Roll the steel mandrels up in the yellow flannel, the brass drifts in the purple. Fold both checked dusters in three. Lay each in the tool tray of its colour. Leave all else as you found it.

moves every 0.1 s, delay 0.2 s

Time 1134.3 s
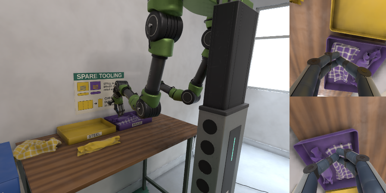C512 R501599598489599490556498417000t500495643i512505646m488504646e576557527 L457599547513599511428501570000t500505644i512496646m488496646e503558453

Rt500501500 B500555500
R500499498 B500561500
Rm500499499 B499565500
B499567499
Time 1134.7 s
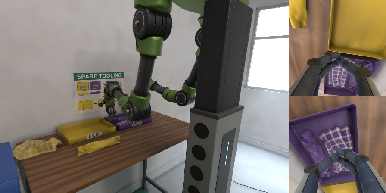C512 R484598583490599491556498417000t500495644i512504646m488504647e560557512 L440599532513598512428501570000t500505644i512496646m488496646e487558438

B500567499
B500566500
Rt500501500m500498499 B500562500
B500556500
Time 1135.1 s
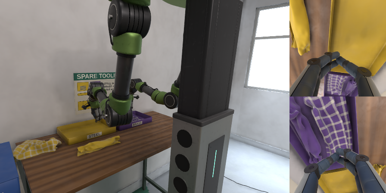C512 R462598562489599491556498417000t500495644i512505646m488504646e539557494 L417599512513598512428501570000t500505644i512496646m488496646e466558420

B500548500
B499540500
B500529500
B500518500
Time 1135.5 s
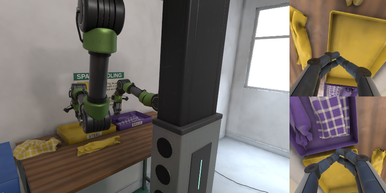C512 R446598548490599491556498417000t500495644i512505646m488504646e524557480 L401599498514598512428502570000t500505644i512496646m488496646e451558406

hold
hold
hold
hold
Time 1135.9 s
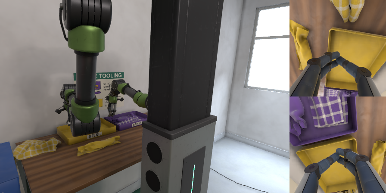C512 R442598545490599491556498417000t500495644i512505646m488504646e520557477 L398599494514598512428501570000t500505644i512496646m488496646e447558403

hold
hold
R501499492m500499499 L502499494i500501499m500501499
R504499486501500499500t500491502i500508501m500508501 L507499490499500501500t500509502i500492501m500492501
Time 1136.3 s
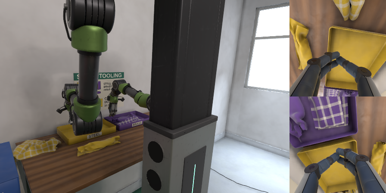C512 R443598546489599491556498417000t500495644i512505646m488504646e520557477 L399599495513598512428501570000t500505644i512496646m488496646e447558403

R508500476502499499500t500481502i500523501m500523501 L513499484498501502500t500523502i500477501m500477501
R510500469502499498500t500470501i500528500m500528501 L517500479498501503500t500526502i500473501m500472501
R512500463502498498500t500475500m500522500 L518500476497501504500t500524500i500479500m500478500
R511500461502498497500t500484499i500515499m500516499 L518500474i500484499m500485499
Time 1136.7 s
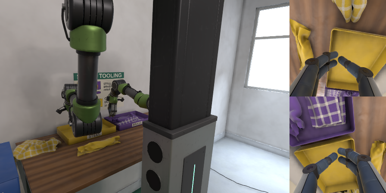C512 R444598541490599492556499417017t500483646i512517647m488516647e523558473 L400599492512599510429501570019t500519646i512483647m488483647e450559399

R512501461502498497500 L518501475497501503500i500491499
R512502463502499497500i500504500 L518502475497500503500
R513502464502499498500 L518502476497500503500
R513502464502499498500 L518502477497500503500
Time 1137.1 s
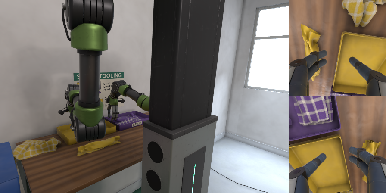C512 R447599529493600494558499418056t500462645i512536646m488536646e529560465 L406599484509599508429501571056t500537646i512464647m488464647e454561392

R513503464502499498500 L518502478498501503500
R514504465502499498500 L518504478497501503500
R514507466502499498500 L518508478
R514510466502499498500 L517511479497500502500
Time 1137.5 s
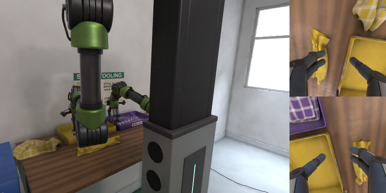C512 R451600518496600497558500419058t500462645i512537647m488537646e536561460 L411600477505600505429500571057t500538646i512463647m488463647e459561384

R514515467502499498500 L517515479498500502500
R514517468502499498500 L516517480498500503500
R514519471501499498500 L515517482498500502500
R512517474 L513516484
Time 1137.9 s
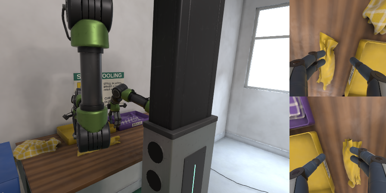C512 R456604506498600499559500419058t500462645i512537647m488537646e544561455 L417604469502600502430500571057t500538646i512463647m488463647e462561377

R509514481501499499500 L511513487499500501500
R507511486 L508510491499500501500
R505506492 L505506494
R503503495
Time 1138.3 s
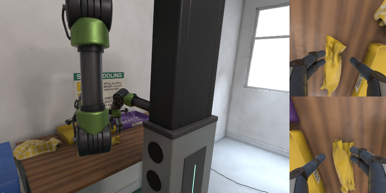C512 R459608499500600500560500420058t500462645i512537647m488537646e549561453 L420609465501600501430500571057t500538646i512463647m488463647e463560372

hold
hold
R500503499 L501503500
R500507499 L501507500
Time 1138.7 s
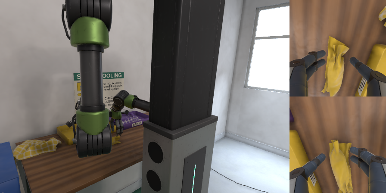C512 R459610498500600500560500420058t500462645i512537647m488537646e550561453 L421610464500600500430500571057t500538646i512463647m488463647e464560371

R500513499 L502513501
R500517499 L503517501
R500520498500499500500 L503520501500501500500
R500521498 L503521500
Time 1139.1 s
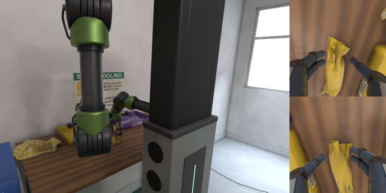C512 R459613498500600500560500420058t500462645i512537647m488537646e550561453 L421613464500600500430500571057t500538646i512463647m488463647e464560371

R500520498 L503519500
R500517499 L503517500
R500513499 L502513500
R500509499 L502510500500501500500
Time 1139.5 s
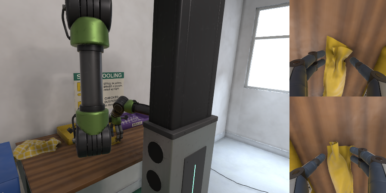C512 R459620498500600500561500421058t500462645i512537647m488537646e550561453 L422620465500600500430500572057t500538646i512463647m488463647e463560371

R501506499
L501502500
R501501499500499500500
hold
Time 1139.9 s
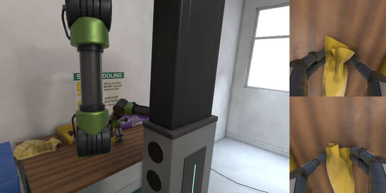C512 R459622497500600500561500421058t500462645i512537647m488537646e550561453 L422622465500600500431500572057t500538646i512463647m488463647e463560371

hold
hold
Rt500505500i500495500m500495500 Lt500495500i500505500m500505500
R500499500
Rt500505500i500495500m500495500 Lt500495500i500505500m500505500
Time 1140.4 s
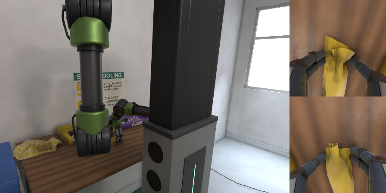C512 R459622497500600500562500421057t500462645i512537647m488537646e550561453 L422622465500600500431500572057t500538646i512463647m488463647e463560371

Rt500505500i500495500m500495500 Lt500495500i500505500m500505500
Rt500505500i500495500m500495500 Lt500494500i500505500m500505500
Rt500505500i500495500m500495500 Lt500494500i500505500m500505500
Rt500505500i500495500m500495500 Lt500494500i500505500m500505500
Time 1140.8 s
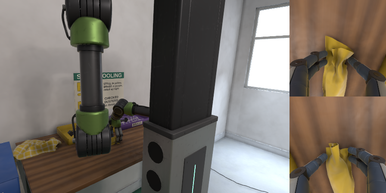C512 R459622498500600500562500421045t500469645i512531647m488531646e550561453 L422622465500600500431500572045t500531646i512469647m488470647e463560371

Rt500505500i500495500m500495500 Lt500494500i500505500m500505500
Rt500505500i500495500m500495500 Lt500494500i500505500m500505500
Rt500505500i500495500m500495500 Lt500494500i500505500m500505500
Rt500505500i500495500m500495500 Lt500494500i500505500m500505500
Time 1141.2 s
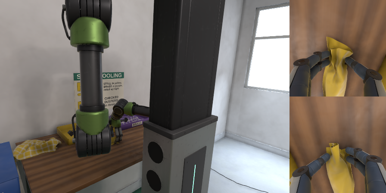C512 R459622498500600500562500421033t500475645i512525647m488525646e550561453 L422622465500600500431500572032t500524646i512475647m488475647e463560371

Rt500505500i500495500m500495500 Lt500494500i500505500m500505500
Rt500505500i500495500m500495500 Lt500494500i500505500m500505500
Rt500505500i500495500m500495500 Lt500494500i500505500m500505500
Rt500505500i500495500m500495500 Lt500494500i500505500m500505500
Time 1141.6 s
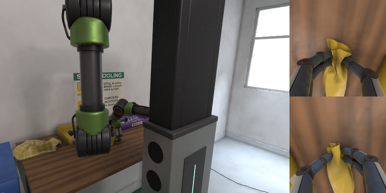C512 R459622498500600500562500421022t500481645i512519647m488520646e550561453 L422622465500600500431500572020t500517646i512481647m488481647e463560371

Rt500505500i500495500m500495500 Lt500494500i500506500m500505500
Rt500505500i500495500m500495500 Lt500494500i500506500m500505500
Rt500505500i500495500m500495500 Lt500494500i500506500m500506500
Rt500505500i500495500m500495500 Lt500493499i500506499m500506499
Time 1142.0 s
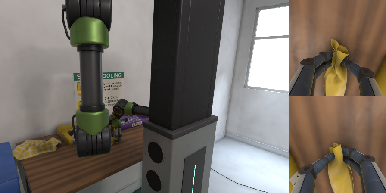C512 R459622498500600500562500421010t500486646i512513647m488515647e550561453 L422622465500600500431500572008t500511646i512486647m488486647e463560371

Rt500505500i500495500m500494500 Lt500493499i500507499m500507499
Rt500506500i500495500m500494500 Lt500497499i500507499m500507499
Rt500506499i500494499m500493499 Li500507499m500507499
Rt500502499i500493499m500492499 Lt500492496i500506497m500506497
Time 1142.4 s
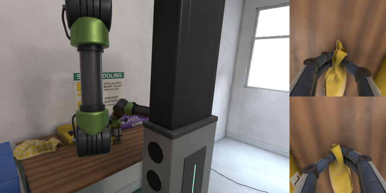C512 R459622498500600500562500421002t500490646i512509647m488510647e550561453 L422622465500600500431500572002t500508647i512489648m488489648e463560371

Ri500492499m500492499 Lt500482492i500513494m500513494
Rt500509496i500494497m500493497 Lt500473485i500520490m500520490
Rt500519491i500488493m500487493 Lt500471483i500522489m500522489
Rt500528485i500481490m500480489
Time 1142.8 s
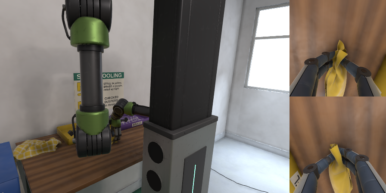C512 R459622497500600500562500421000t500489647i512506648m488508648e550561453 L422622465500600500431500572000t500507646i512490648m488490647e463560371

Rt500529483i500479489m500478488
hold
Rt500527484
R501501500 L500500500
hold
R500501501 L499500500
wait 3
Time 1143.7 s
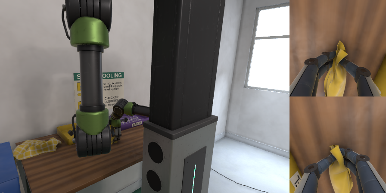C512 R458622498500600500562500421000t500493646i512507647m488507647e550561453 L422622465501600500431500572000t500507646i512490647m488490647e463560372

R500501501
L500500500
hold
R500501501 L499500500
hold
L499500500
R500501501
hold
L500500500
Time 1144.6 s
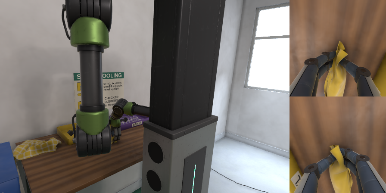C512 R458622498500600500562500421000t500493645i512507647m488507647e549561454 L422622465500600500431500572000t500506646i512490647m488490647e463560372

R500500501
hold
L500500500
R501501501
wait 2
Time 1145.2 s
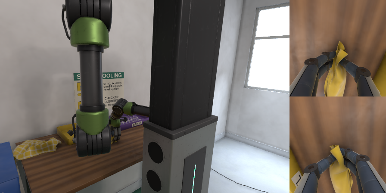C512 R458622498500600500562500421000t500493645i512507647m488507647e549561454 L422622465500600500431500572000t500506646i512490647m488490647e463561372

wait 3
R501498500 L500498500
R501496500 L500496500
R501492501 L500492500
R501488501 L500488500t500473484
R500486501 L500486500
R500484500 L500485500
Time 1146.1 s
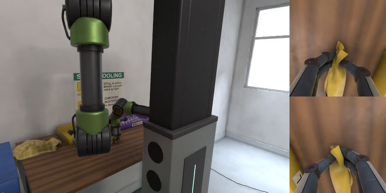C512 R458621499500600500562500421000t500493645i512507647m488507647e549561454 L421621466501600500431501572000t500506646i512490647m488490647e463561372

R500484500 L500485499
R500484500 L499484499
R500484500 L499484500
R501485500 L499484500
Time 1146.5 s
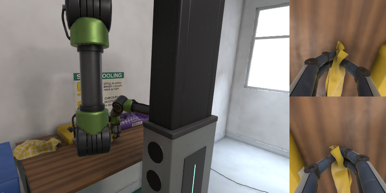C512 R457616499500600500562500421000t500493645i512507647m488507647e549561454 L421617466501600500431500572000t500507646i512490647m488490647e463561372

R501485500 L500486500
R501487500 L500487499
R500489500 L500490499
R500492500 L500492499
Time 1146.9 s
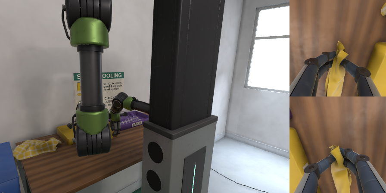C512 R458612499500600500562500421000t500493645i512507647m488507647e549561454 L421612466501600500431501572000t500507646i512490647m488490647e463561373

hold
hold
hold
hold
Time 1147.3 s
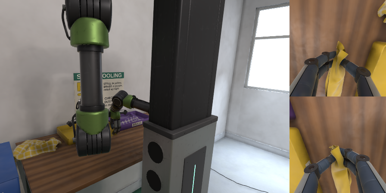C512 R457610499500600500562500421000t500493645i512507647m488507647e548561454 L421610466501600500431501572000t500507646i512490647m488490647e463561373

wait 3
R499493502 L499494501501500501500
R497488505501500501500 L497488504
R494480509502500502500 L494481508502500502500
R492476512502500503500 L491476512502500502500
R490475515503500503500 L489476515503500503500
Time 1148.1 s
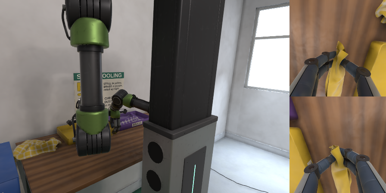C512 R456607501499600501562501421000t500493645i512507647m488507647e547561454 L420607468499600501431499572000t500507646i512490647m488490647e463561374

R488478517503500503500 L487478517503500503500
R487482520504500503500 L486483519504500503500
R485486522504501503500 L485486521504500504500
R485489523504500504500 L484489523504500504500
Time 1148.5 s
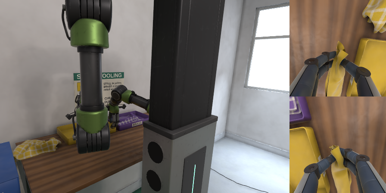C512 R452600506496600504562506421000t500493645i512506647m488507647e543561456 L416600474497600504431494572000t500507646i512490647m488490647e461561378

R484490525504500504500 L483490524504500504500
R484491526504500504500 L482491525504500504500
R482492527505500504500 L482492526505500504500
R482494527505500504500 L481495527505500504500
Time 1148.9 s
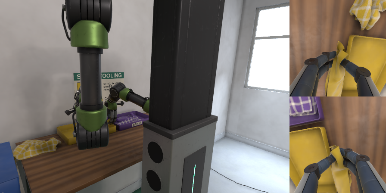C512 R448598514493599508561511422000t500494645i512506647m488507647e538561458 L411598481493599508431490572000t500507646i512490647m488490647e458561385

R482496527505500504500 L481496527505500505500
R483498526504500505500 L482498526505500505500
R483499526504500505500 L482499525504500504500
R483501526504500505500 L482500525505500504500
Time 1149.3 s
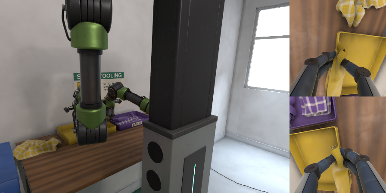C512 R441597524488598513561518422000t500494645i512506647m488507647e533561461 L405597491488598513432482571000t500507646i512491647m488490647e456561391

R482502526505500504500 L482502526505500504500
R482503526505500504500 L482504526505500505500
R482504526505500504500 L482505526504500504500
R482505526504500504500 L481506525504500504500
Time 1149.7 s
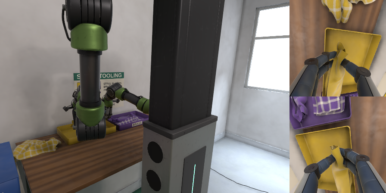C512 R435598532484597518560524423000t500494645i512506647m488507647e529560464 L399598499484597518433476570000t500507646i512491647m488490647e453560397

R482507525504500504500 L481506525504500504500
R483507525504500504500 L482507524505500504500
R483508524504500504500 L482508524505500504500
R483509523504500504500 L482509522504500504500
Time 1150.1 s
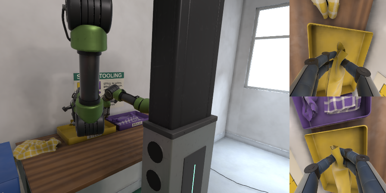C512 R430600539481596521559528424000t500494645i512506647m488507647e524559468 L394600507481596521434472569000t500507646i512491647m488490647e450559403

R483510522504500504500 L482510522504500503500
R483512522 L483512521503500503500
R483514522503500503500 L483515521503500503500
R484517521503500503500 L483518520503500503500
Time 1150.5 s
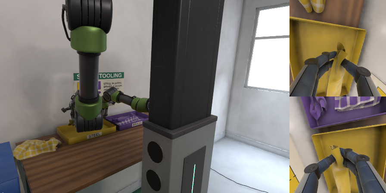C512 R425604547478594525558533426000t500494645i512506647m488507647e519557472 L388604514478594525435467568000t500507646i512491647m488490647e447557409

R484520519503500503500 L484520519503500503500
R487522516 L486521516
R489523513 L489523513
R492523510 L491523509
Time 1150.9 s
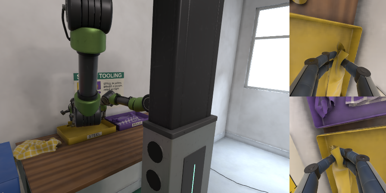C512 R419610554476593527557536426000t500494645i512506647m488507647e514555476 L383610521476593527436464567000t500507646i512491647m488490647e444554416

R494522507 L494521506
R496517504 L496518503
R498513501 L498513502
R500507500
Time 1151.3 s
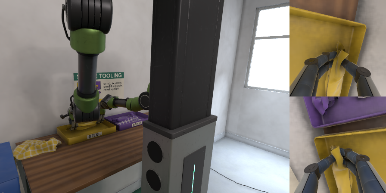C512 R417617557476593528557537427000t500494645i512506647m488507647e510553479 L381617524475593527436463567000t500507646i512491647m488490647e442552420

L500503499
hold
hold
hold
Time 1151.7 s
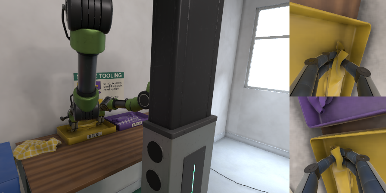C512 R417619557475593528557537427000t500494645i512506647m488507647e509552480 L380620524475593528436463567000t500507646i512491647m488491647e441551421

Rt500525485m500480489 Lt500474484m500521490
Rt500516491i500488493m500487493 Lt500483489i500514493m500513493
Rt500498498i500503498m500503498 Lt500501497i500499498m500499498
Rt500485500i500514499m500513499 Lt500514499i500489499m500489499
Rt500483501i500515500m500515500 Lt500516500i500487500m500487500
Rt500485501m500513501 Lt500515501
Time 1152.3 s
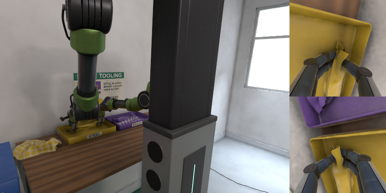C512 R417620557475593528557537427003t500490644i512510646m488510646e509552480 L380620524475593528436463567005t500510644i512489646m488488646e441551421

Rt500494501i500505501m500506501 Lt500506501m500495501
Rt500499500m500501500 Li500499500
Lt500499500
R500498500
hold
L500498500
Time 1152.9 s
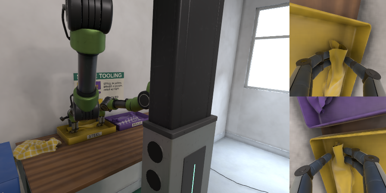C512 R417619557475593528557537427027t500477645i512522647m488522646e509552480 L380620524475593528436463567028t500523645i512478646m488478647e441551421

hold
hold
hold
hold
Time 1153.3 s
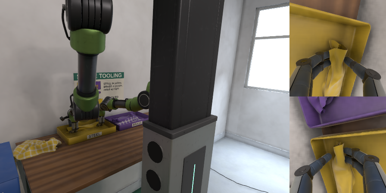C512 R416619557475593528557537427027t500477645i512522647m488522646e509552480 L380619524475593528436463567027t500523645i512478646m488478647e441551421

hold
R500498499 L500498499
hold
hold
hold
R501499500
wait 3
R501496499 L501496499
R502492499 L501492498
R503487498499500499500 L501487496500500499500
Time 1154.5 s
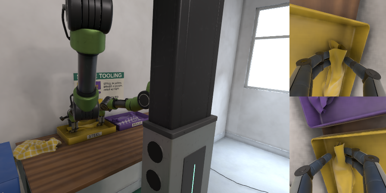C512 R416619557475593528557537427027t500477645i512522647m488522646e509552480 L380619524475593528436463567027t500523645i512478646m488478647e441551421

R504482498 L501483495499500499500
R505480497498500499500 L501481494498500498500
R505479497498500499500 L502480493
R506480496 L503480493498500498500
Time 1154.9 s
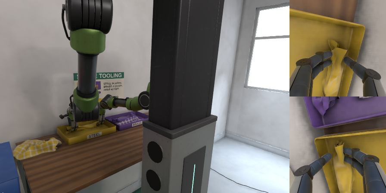C512 R417614557476593527557536426027t500477645i512522647m488522646e510553479 L380615523476593527435464567027t500523645i512478646m488478647e442552419

R507480495499500498500 L504480493
R507480494499500498500 L504480492498500499500
R507480494498500498500 L505480491498500499500
R507482494 L506482492
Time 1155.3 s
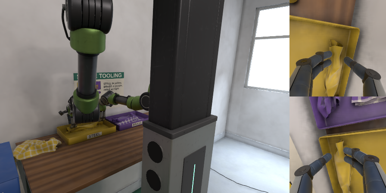C512 R419608556478594525558534426027t500477645i512522647m488522646e512554478 L381609521478594525435466568027t500523645i512478646m488478647e443553417

R507484494 L506484493499500498500
R506488495499500499500 L505488494
R505491496 L503491495
hold
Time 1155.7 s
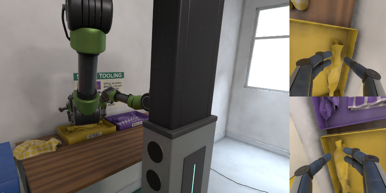C512 R421603554479595524558532425027t500477645i512522647m488522646e514555477 L382603519479595524434468568027t500523645i512478646m488478647e443554415

L501497498
hold
L501499499
hold
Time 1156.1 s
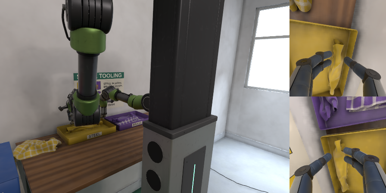C512 R422602554479595523558531425027t500477645i512522647m488522646e514555476 L383602518480595524434469568027t500523645i512478646m488478647e444554415

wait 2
L500497494500496499500
L499494488501492498500
L497490480503485497500
L496487474505480496500
L495485470505477495500
